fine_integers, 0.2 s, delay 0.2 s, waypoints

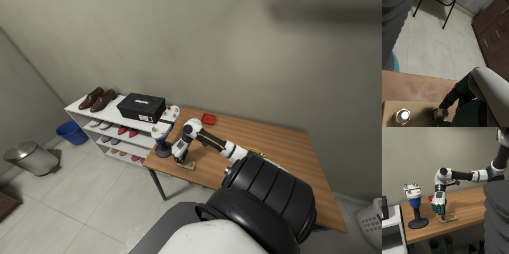R 340 -300 37, 0 0 -100, 9 100 0, 4, tips 15 32 124, 16 59 125, 7 44 67, -9 40 59, -21 39 54. Base. Head -47 45. Camera 54 -64 687, 47 -51 -72, -73 -68 1
33969,-29960,3750,-1375,-31363,-47,431,1499,3201,12430,1566,5889,12543,679,4376,6739,-943,3977,5937,-2110,3933,5401,0,0,0,-8185,7868

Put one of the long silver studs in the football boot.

34594,-28933,10596,-1351,-32189,601,0,1604,4346,12084,1761,4718,12158,678,4374,6469,-949,3986,5821,-2110,4035,5228,13,-6,12,-8170,7868
